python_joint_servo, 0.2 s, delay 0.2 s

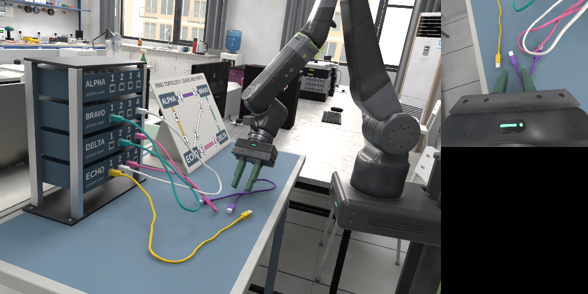R joints -14 37 107 71 35 -114, 440 197 52, 19 61 -77, 93 -36 -6, 29. Torso joints 480. Camera 374 1061 414, 15 -94 -29, -98 -18 11
arm.servo_j([-0.241, 0.653, 1.863, 1.243, 0.616, -1.993])
arm.gripper.move(0.029)
torso.move(0.480)

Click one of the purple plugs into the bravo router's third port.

arm.servo_j([-0.262, 0.703, 1.843, 1.333, 0.605, -2.150])
